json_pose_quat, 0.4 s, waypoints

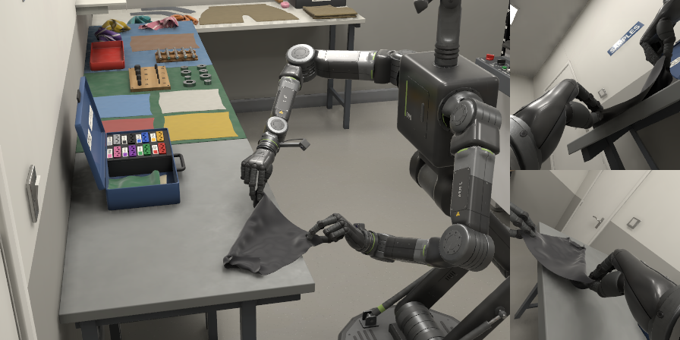R 542 22 914, 27 41 -87, 47 73 50, 0, tips 14 39 125, 23 47 125, 6 49 126, -10 43 56, -22 42 51. L 432 201 874, 98 11 -18, -18 -2 -98, 0, tips 16 -37 125, 23 -48 125, 8 -49 126, -10 -43 56, -22 -42 51. Base. Camera 865 1662 1808, -17 -88 -44, -98 19 -1
{"right": {"position": [0.542, 0.022, 0.914], "rotation": [0.074, 0.272, 0.927, 0.245], "gripper": 0.000, "thumb": [0.014, 0.039, 0.125], "index": [0.023, 0.047, 0.125], "middle": [0.006, 0.049, 0.126], "ring": [-0.010, 0.043, 0.056], "little": [-0.022, 0.042, 0.051]}, "left": {"position": [0.432, 0.201, 0.874], "rotation": [0.479, -0.571, 0.511, -0.428], "gripper": 0.000, "thumb": [0.016, -0.037, 0.125], "index": [0.023, -0.048, 0.125], "middle": [0.008, -0.049, 0.126], "ring": [-0.010, -0.043, 0.056], "little": [-0.022, -0.042, 0.051]}, "base": [0.000, 0.000, 0.000]}

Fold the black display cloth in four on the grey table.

{"right": {"position": [0.548, 0.023, 0.932], "rotation": [0.074, 0.279, 0.925, 0.247], "gripper": 0.001, "thumb": [0.017, 0.060, 0.117], "index": [0.021, 0.039, 0.121], "middle": [0.005, 0.037, 0.120], "little": [-0.022, 0.042, 0.050]}, "left": {"position": [0.434, 0.200, 0.892], "rotation": [0.435, -0.598, 0.545, -0.396], "thumb": [0.017, -0.059, 0.117], "index": [0.020, -0.039, 0.121], "middle": [0.005, -0.038, 0.120], "ring": [-0.010, -0.043, 0.055]}}
